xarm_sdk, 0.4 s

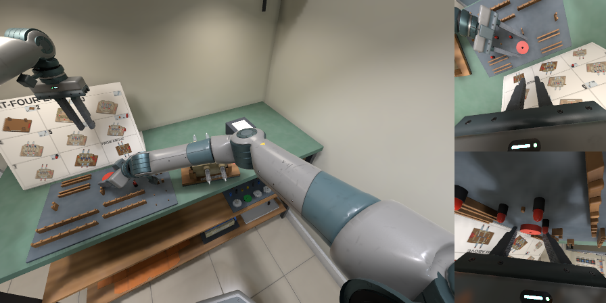R 669 344 28, 42 73 -54, -87 50 0, 68. L 766 369 213, 0 0 -100, 0 100 0, 24. Base. Head -13 43. Camera 138 -16 577, 71 -17 -69, -23 -97 0
right.set_servo_cartesian([668.5, 344.2, 27.8, -179.9, 57.1, -119.6])
right.set_gripper_position(454)
left.set_servo_cartesian([766.3, 369.0, 212.6, 179.9, -0.2, 179.9])
left.set_gripper_position(160)
base.move(0.0, 0.0, 0.0)
head.move(-13.2, 43.0)

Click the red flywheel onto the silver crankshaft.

right.set_servo_cartesian([668.2, 343.5, 27.0, -179.8, 57.0, -119.6])
right.set_gripper_position(188)
left.set_servo_cartesian([766.3, 369.3, 212.7, 179.9, -0.2, 180.0])
